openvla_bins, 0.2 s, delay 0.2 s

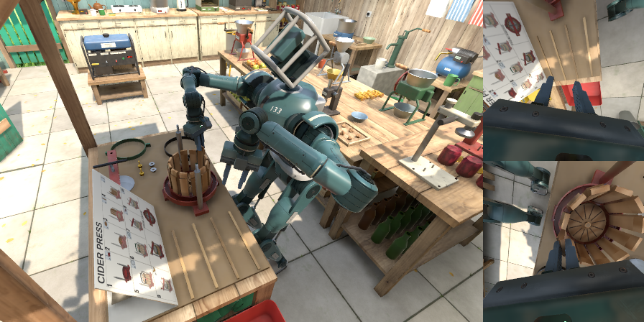R -175 -61 1066, 5 81 58, -57 50 -65, 9. L -27 63 751, -28 81 52, 96 26 11, 38. Base. Camera 846, 5 -77 -64

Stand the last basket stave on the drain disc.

128 130 130 125 131 124 0 128 128 128 128 128 128 88 128 128 128
